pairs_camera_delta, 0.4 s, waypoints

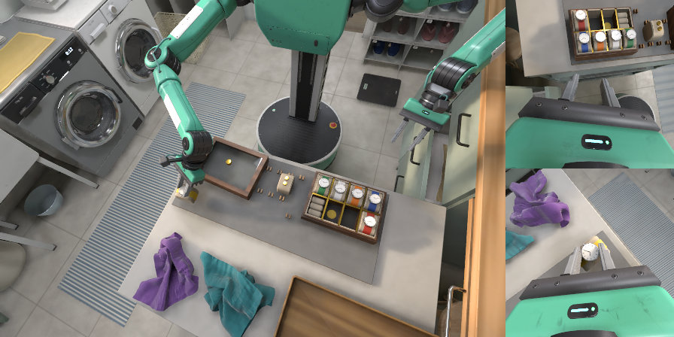R -246 73 857, -38 72 58, -64 -66 40, 34. L 462 -80 749, -26 78 57, -77 -53 36, 43. Camera 884, -12 -44 -89

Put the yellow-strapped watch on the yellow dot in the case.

R: position x=+86 y=+0 z=-45 rotation rx=-1.7 ry=-6.6 rz=-13.8 grip=-6 | L: position x=+0 y=+0 z=+0 rotation rx=-0.1 ry=+0.0 rz=-0.1
